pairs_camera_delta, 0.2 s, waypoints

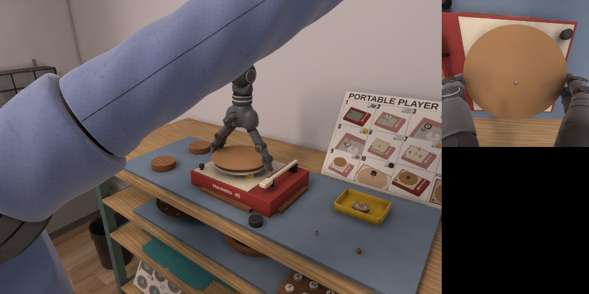R 65 34 972, 1 92 40, -75 -26 61, 152, tips 0 -104 169, 15 103 170, -15 102 171. Base. Camera 506, -3 -92 -39

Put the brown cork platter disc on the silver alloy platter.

position x=+0 y=+2 z=+0 rotation rx=+0.3 ry=+0.1 rz=-0.3 thumb thumb_x=+0 thumb_y=+5 thumb_z=+3 index index_x=+0 index_y=-4 index_z=+2 middle middle_x=+0 middle_y=-7 middle_z=+3 | base forward=+0 left=+0 turn_left=+0.0
